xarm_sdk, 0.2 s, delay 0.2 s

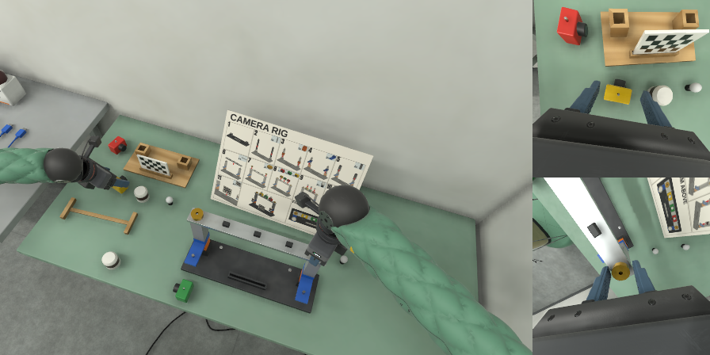R 601 -397 235, 0 0 -100, 96 -29 0, 39. L 715 237 60, 48 -14 -87, -27 -96 0, 72. Base. Camera 271 -312 978, 54 10 -83, 29 -95 8
right.set_servo_cartesian([601.4, -397.5, 235.2, -179.8, 0.0, 73.1])
right.set_gripper_position(303)
left.set_servo_cartesian([714.6, 237.3, 60.1, -180.0, -29.8, -16.0])
left.set_gripper_position(557)
base.move(0.0, 0.0, 0.0)

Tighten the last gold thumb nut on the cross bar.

right.set_servo_cartesian([601.5, -396.6, 235.6, -179.8, -0.1, 94.1])
left.set_servo_cartesian([714.5, 237.4, 60.2, -180.0, -29.9, -16.0])
base.move(0.2, 0.1, 0.0)
